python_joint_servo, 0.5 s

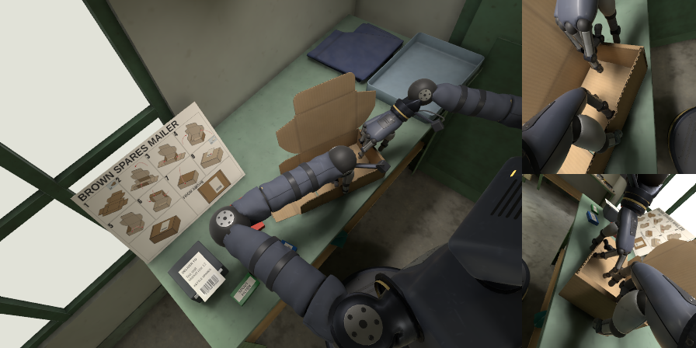R joints 64 54 -65 106 111 -62 -48, 471 -125 857, 1 20 -98, 1 98 20, 38, tips 15 8 124, 15 85 125, 6 36 74, -10 41 69, -22 39 60. L joints 86 28 -90 117 71 -76 54, 417 6 837, -24 14 -96, -76 59 28, 38, tips 20 -30 125, 26 -51 125, 3 -115 126, -8 -23 92, -21 -38 94. Torso joints 573. Camera 69 321 1712, 51 -11 -86, -43 -89 -14
right.servo_j([1.117, 0.939, -1.127, 1.847, 1.929, -1.078, -0.841])
right.gripper.move(0.038)
right.move_thumb(0.015, 0.008, 0.124)
right.move_index(0.015, 0.085, 0.125)
right.move_middle(0.006, 0.036, 0.074)
right.move_ring(-0.010, 0.041, 0.069)
right.move_little(-0.022, 0.039, 0.060)
left.servo_j([1.509, 0.486, -1.576, 2.041, 1.236, -1.319, 0.950])
left.gripper.move(0.038)
left.move_thumb(0.020, -0.030, 0.125)
left.move_index(0.026, -0.051, 0.125)
left.move_middle(0.003, -0.115, 0.126)
left.move_ring(-0.008, -0.023, 0.092)
left.move_little(-0.021, -0.038, 0.094)
torso.move(0.573)

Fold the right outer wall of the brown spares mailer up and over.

right.servo_j([1.166, 0.967, -1.070, 1.838, 2.045, -1.120, -0.845])
right.gripper.move(0.041)
right.move_thumb(0.015, 0.007, 0.124)
right.move_index(0.015, 0.086, 0.125)
right.move_middle(0.007, 0.043, 0.074)
right.move_ring(-0.010, 0.041, 0.067)
right.move_little(-0.021, 0.039, 0.060)
left.servo_j([1.497, 0.481, -1.585, 2.010, 1.276, -1.325, 0.920])
left.gripper.move(0.023)
left.move_thumb(0.015, -0.040, 0.122)
left.move_index(0.023, -0.046, 0.123)
left.move_middle(0.003, -0.115, 0.127)
left.move_ring(-0.007, -0.021, 0.090)
left.move_little(-0.020, -0.039, 0.094)
